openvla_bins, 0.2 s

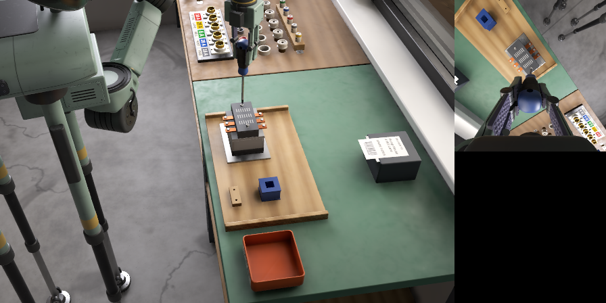R 43 -256 1330, 2 73 69, -86 -34 38, 31. Base. Camera 1012, -1 -72 -69

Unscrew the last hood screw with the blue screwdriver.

128 129 127 131 193 191 46 128 128 128
